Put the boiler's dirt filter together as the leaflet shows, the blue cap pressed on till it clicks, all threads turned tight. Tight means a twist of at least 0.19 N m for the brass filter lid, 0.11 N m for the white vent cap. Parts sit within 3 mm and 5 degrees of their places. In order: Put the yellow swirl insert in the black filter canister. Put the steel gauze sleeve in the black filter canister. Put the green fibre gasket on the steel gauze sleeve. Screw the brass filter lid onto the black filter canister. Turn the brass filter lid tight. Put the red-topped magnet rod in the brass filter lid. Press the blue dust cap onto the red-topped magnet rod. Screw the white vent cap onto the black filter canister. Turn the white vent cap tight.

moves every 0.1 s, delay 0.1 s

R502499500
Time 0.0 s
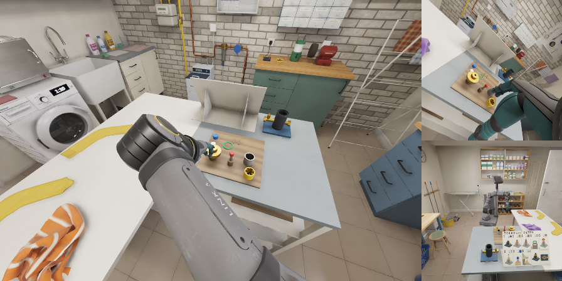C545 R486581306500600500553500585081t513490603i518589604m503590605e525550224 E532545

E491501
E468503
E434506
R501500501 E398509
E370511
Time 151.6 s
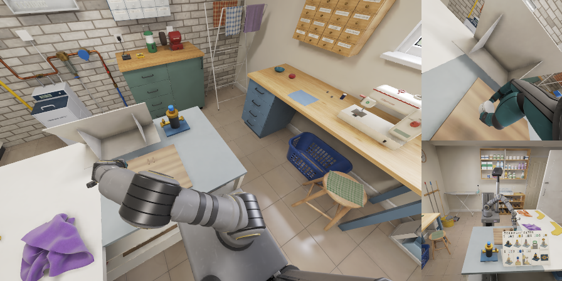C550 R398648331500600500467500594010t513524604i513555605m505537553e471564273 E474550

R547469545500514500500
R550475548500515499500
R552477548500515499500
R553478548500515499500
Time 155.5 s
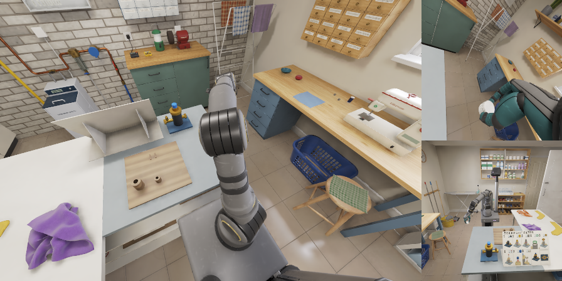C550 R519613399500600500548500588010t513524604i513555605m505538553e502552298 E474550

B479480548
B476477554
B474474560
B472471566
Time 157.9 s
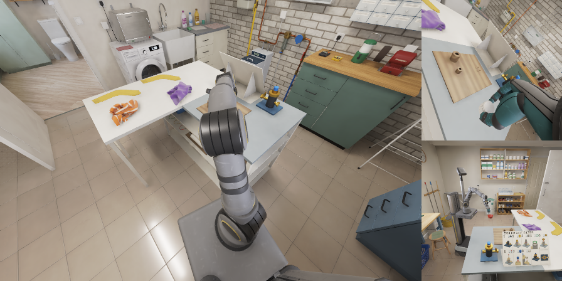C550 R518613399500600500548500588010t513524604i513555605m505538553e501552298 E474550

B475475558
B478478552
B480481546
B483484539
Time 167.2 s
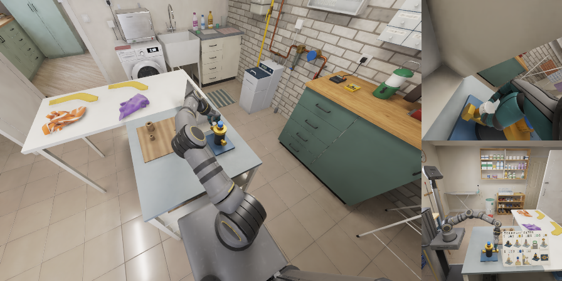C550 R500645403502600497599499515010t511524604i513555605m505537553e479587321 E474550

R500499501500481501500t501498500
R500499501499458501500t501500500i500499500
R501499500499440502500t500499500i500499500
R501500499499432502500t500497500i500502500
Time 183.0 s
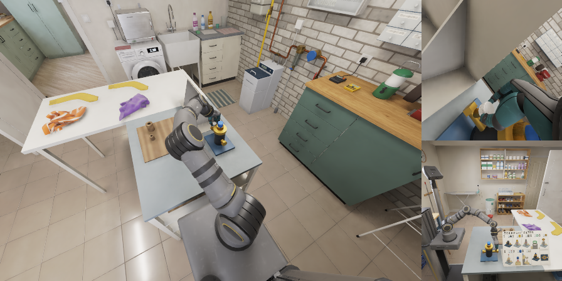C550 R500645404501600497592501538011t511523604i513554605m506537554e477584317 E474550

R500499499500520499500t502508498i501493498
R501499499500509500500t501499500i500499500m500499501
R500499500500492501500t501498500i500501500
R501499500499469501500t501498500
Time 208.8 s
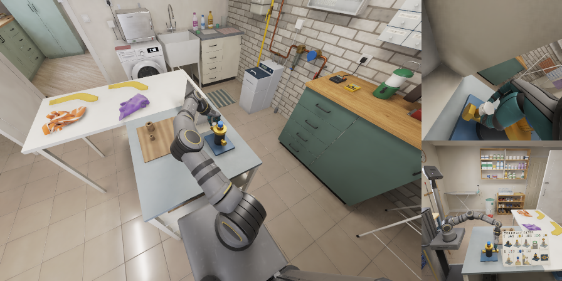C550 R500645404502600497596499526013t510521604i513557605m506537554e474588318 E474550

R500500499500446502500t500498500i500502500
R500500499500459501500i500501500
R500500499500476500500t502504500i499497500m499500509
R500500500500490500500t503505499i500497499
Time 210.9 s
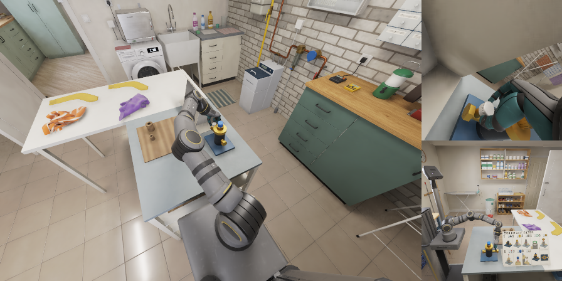C550 R500646404502600497599498512017t511518604i514560605m505537556e476592321 E474550

R500499500500488501500t501499500i499501500m500500505
R500499500499466502500m500500504
R500499500499445502500m500500502e487459463
R501499499499433502500m500500502
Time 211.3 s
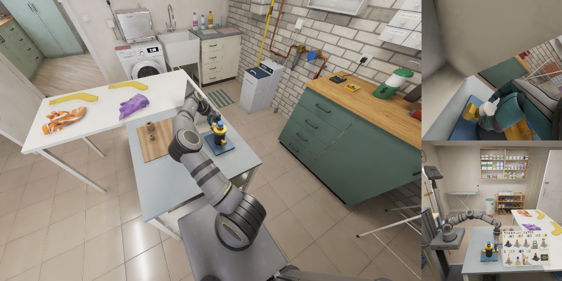C550 R500645404501600496592501539018t512518604i513561605m505536561e474585315 E474550

R501501499499428502500
R501502499499427502500
R500500500500439502500t501505500i500496500
R500497500502462501500
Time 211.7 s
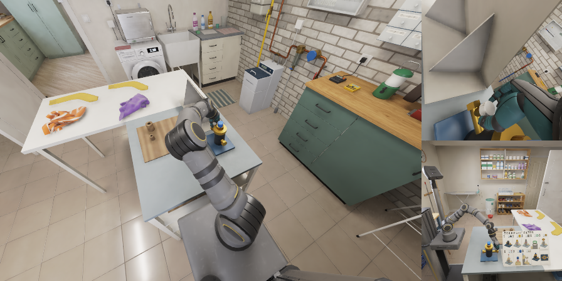C550 R500646403501600495538504592017t512518604i513560605m505536562e484566309 E474550

R500495501502484500500i500495500
R499497500501497500500t500499500i500495500
R500499501500502500500i500495500
R500499501500503501500t501507499i501494499m500500499
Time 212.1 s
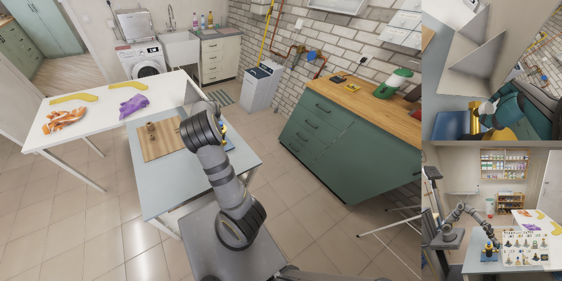C550 R500645404502600497525502597014t513520604i513556606m505536562e489563309 E474550

R501500500500512500500t501515497i502487496m500500497
R501500500500526500500t501515496i502487495
R500500500500540499500t501510498i501491497m500500497
R500500500501549498500t502512497i501489497m500500497
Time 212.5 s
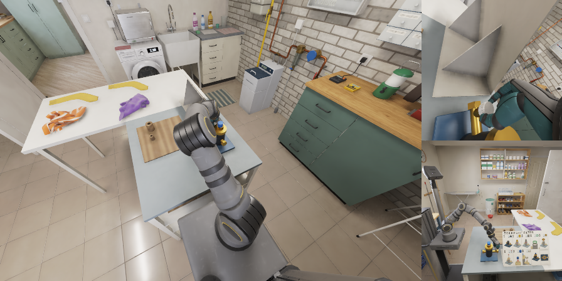C550 R500646404501600496546503589011t511522604i513555605m505536559e482568309 E474550

R500499500501552497500t503514496i502486496
R500499500501552497500t504516496i502485496m500500497
R500499500501543498500t505517495i502484494
R500499500501528498500t507519494i502482493m500500497
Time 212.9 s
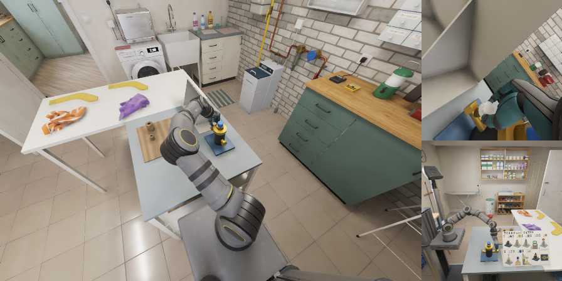C550 R500646403501600497586501550010t508523604i514554605m505536556e473583313 E474550

Rt509520494i502481493
Rm500500498
Rt510520494i502482494m500501498
hold
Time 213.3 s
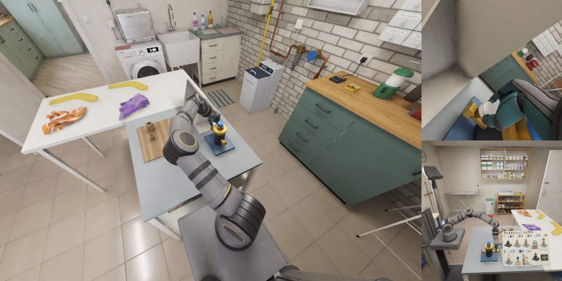C550 R500646404502600497592499540009t507524604i513554605m505537553e472586314 E474550

Rt511520493m500501499
hold
R500499500500502501500
R501499500500511500500t511520493
R501499500500519500500
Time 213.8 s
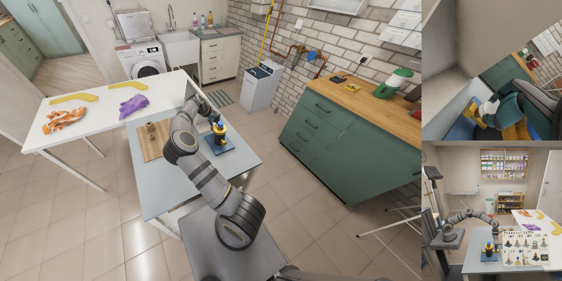C550 R500646404502600497592499540009t508524604i513554605m505538553e473586315 E474550

R501499500500519500500t512520493i502482493
R500499500500512500500
hold
hold
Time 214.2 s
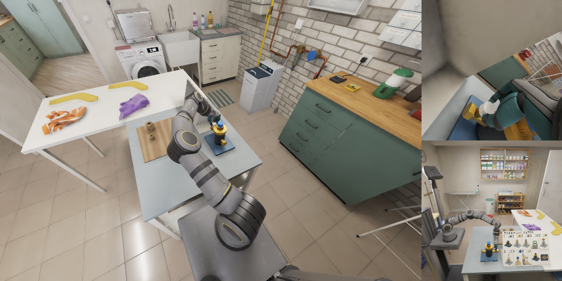C550 R500646404502600497597499524010t510523604i513554605m505538553e474590318 E474550

hold
R500498499500511500500
R500498499500519500500t512520493i503483494
R501499499500520499500
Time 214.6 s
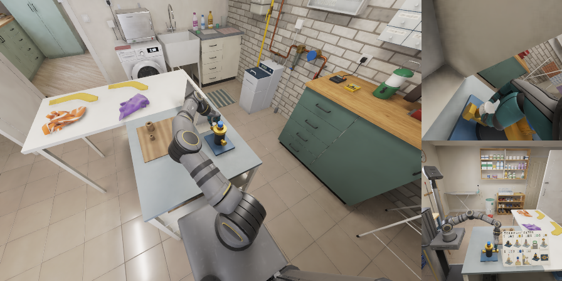C550 R500646404502600497599499516010t510524604i513554605m505538553e475591320 E474550

hold
hold
hold
hold
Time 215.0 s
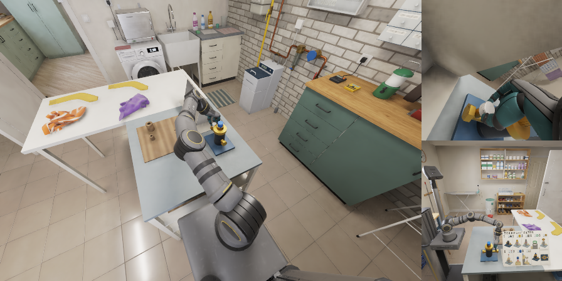C550 R500646404502600497600498505011t509523604i515555605m505538553e477593323 E474550

Rt510516495i501486495
Rt504505499i500495499
Rt500499500i500501500
Ri500502500
R500499500t501499500i500502500
R500499500t501498500i500502500
Rt501495500i499505500m500500502
Rt502495500m500499505
Rt502497500m500498506
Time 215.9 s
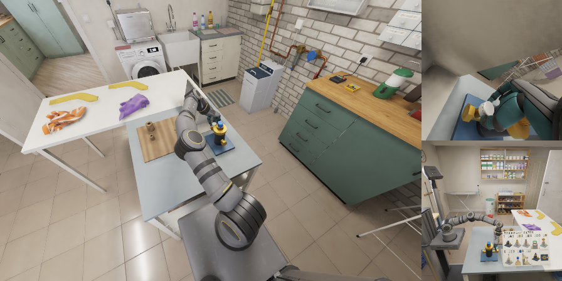C550 R500645403502600497600498505018t510518604i514560605m505537554e478593323 E474550

Rt502499500i499501500m500499506
Rm500500505
hold
hold
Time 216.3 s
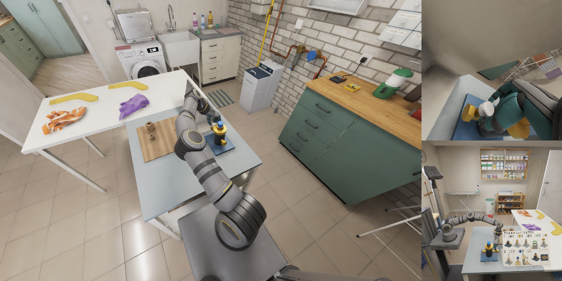C550 R500645403502600497600498505019t512517604i513562605m505536561e478593323 E474550

Rm500500501
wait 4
R501490500500496501500t501498500i500502500
R501481500500491501500t501497500i500503500
R501469500501486501500
R501462499501484501500t500497500i500502500
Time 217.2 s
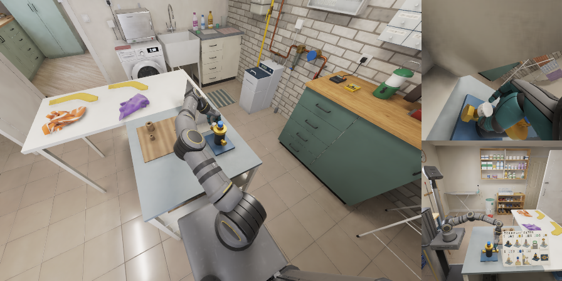C550 R500642403501600497600499510022t513515604i513564605m505536562e477590321 E474550

R500457499502482501500t500497500i500503500
R501455498502482501500
R502458494502482501500t500496500i500504500e496471475
R503464488501484501500t500498500i500502500
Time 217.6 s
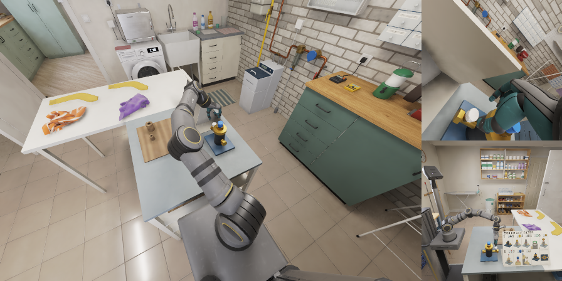C550 R500629403501600499596500529026t513512604i513567605m505536562e476580314 E474550

R503472483501485501500t500495500i500505500
R504478479500487500500t500498500i500502500
R504483477500488500500t500494500i500505500
R505485476500488499500t500498500i500502500
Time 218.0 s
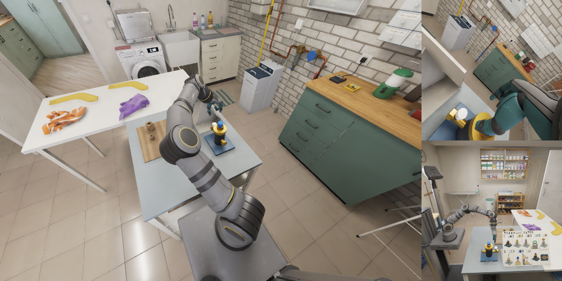C550 R501619398500600500589500545032t513509604i513570606m505536562e475571304 E474550

R505487475500488500500t500494500i500506500
R505487475500489500500t500498500i500502500
R504488476499489500500t500494500i500505500
R504488479499490500500
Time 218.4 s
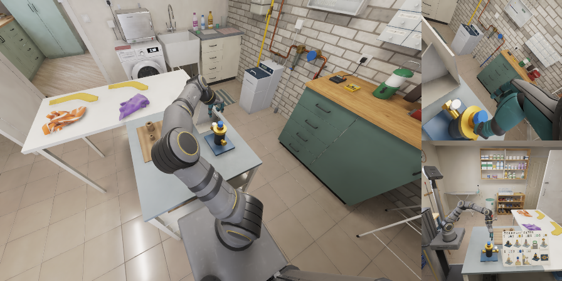C550 R503615390500600501583500556039t512504604i513575606m505536562e476563293 E474550

R503492485
hold
hold
hold
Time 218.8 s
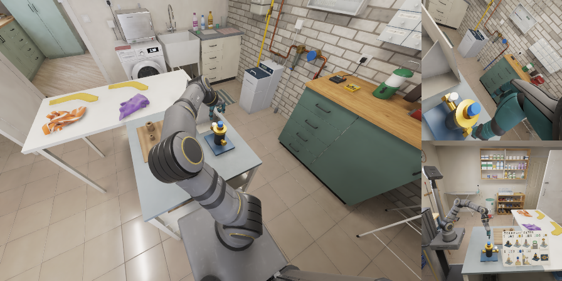C550 R503612385500600500578500562044t513500604i513578606m505536562e478560288 E474550

hold
hold
hold
hold
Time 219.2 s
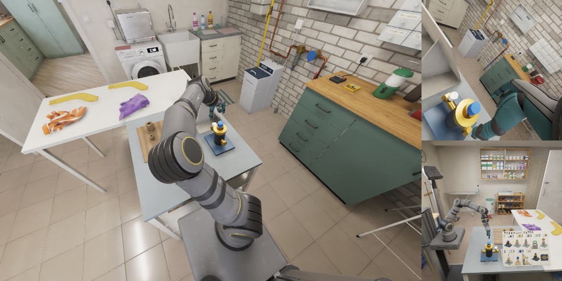C550 R503612385500600500578500562045t513500604i513578606m505536562e478560288 E474550

R500500501
hold
hold
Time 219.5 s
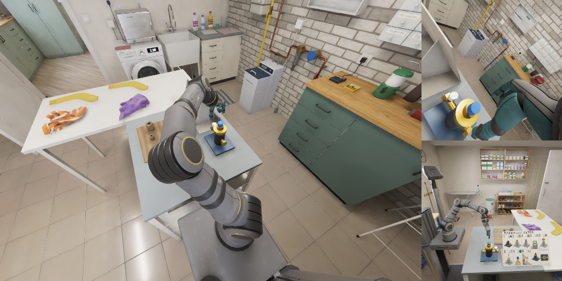C550 R503612385500600500578500562045t513500604i513578606m505536562e478560289 E474550

R501500501
done
